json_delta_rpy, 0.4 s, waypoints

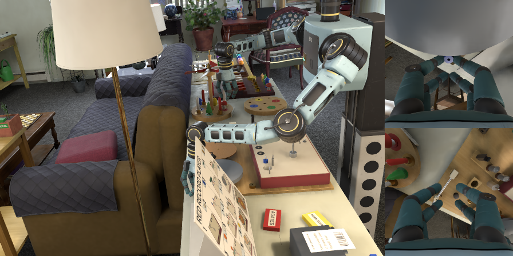R 422 -280 182, 0 0 -100, -58 81 0, 25, tips 18 -20 131, 19 21 131, -19 20 131, -19 -20 131. L 586 271 31, 16 13 -98, -65 76 0, 13, tips 19 14 131, 19 -15 131, -19 -9 130, -19 9 130. Base. Camera 492 1346 772, 6 -91 -42, -100 -3 -10

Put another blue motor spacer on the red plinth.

{"right": {"position": {"x": 0.4, "y": -0.2, "z": -0.2}, "rotation": {"roll": -0.1, "pitch": 0.0, "yaw": -0.1}, "thumb": {"thumb_x": 0.0, "thumb_y": -0.1, "thumb_z": -0.2}, "index": {"index_x": 0.0, "index_y": -0.2, "index_z": 0.0}, "middle": {"middle_x": 0.0, "middle_y": 0.1, "middle_z": -0.1}, "ring": {"ring_x": 0.0, "ring_y": -0.1, "ring_z": -0.1}}, "left": {"position": {"x": -0.4, "y": -0.9, "z": 9.8}, "rotation": {"roll": -0.2, "pitch": -0.1, "yaw": -0.2}, "grip": 0.00, "thumb": {"thumb_x": 0.0, "thumb_y": -6.5, "thumb_z": -1.8}, "index": {"index_x": 0.0, "index_y": 8.0, "index_z": -2.4}, "middle": {"middle_x": 0.0, "middle_y": 5.2, "middle_z": -2.5}, "ring": {"ring_x": 0.0, "ring_y": -5.1, "ring_z": -2.4}}, "base": {"forward": -0.1, "left": 0.0, "turn_left": 0.0}}
